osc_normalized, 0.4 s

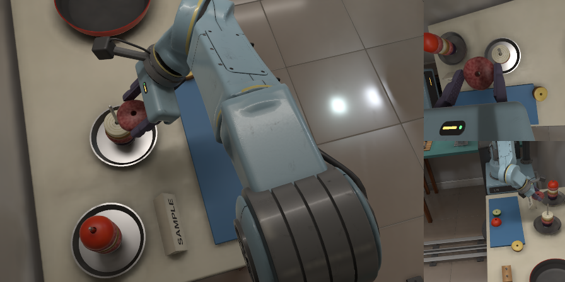R 628 152 179, 0 64 -77, 100 0 0, 55. Camera 301 118 778, 34 -12 -93, -27 -96 2

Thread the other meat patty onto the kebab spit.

[0.024, 0.020, 0.014, 0.000, 0.000, 0.000, -0.50]
